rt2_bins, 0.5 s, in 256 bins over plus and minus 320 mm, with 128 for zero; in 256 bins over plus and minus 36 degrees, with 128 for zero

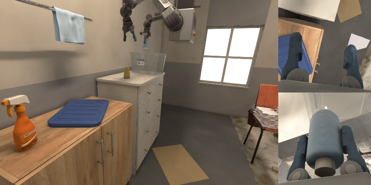R 424 -287 1302, -1 1 -100, -10 -100 -1, 52. L 325 279 1283, 0 -34 -94, -100 0 0, 72. Base. Camera -190 1254 1204, 39 -88 -28, -91 -41 3

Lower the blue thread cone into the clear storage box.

0 135 99 128 128 128 100 104 128 128 128 128 128 128 0 128 128 128
